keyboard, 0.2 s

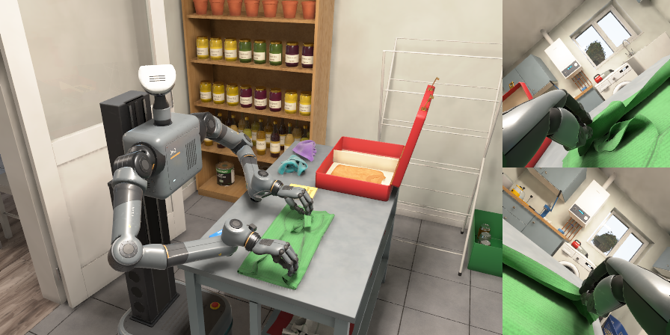R 115 905 1103, 52 82 -25, 74 -58 -35, 0, tips 16 46 120, 24 56 124, 6 57 124, -13 53 121. L 198 899 1425, 53 80 -27, -73 60 34, 0, tips 17 -43 121, 24 -56 125, 6 -55 124, -13 -50 121. Base. Camera 1748, -1 44 90, 100 2 0

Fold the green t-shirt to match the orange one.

R> a1 f4 i1 j1 middle 0 -1 0 ring 0 -1 0 L> i1 j1
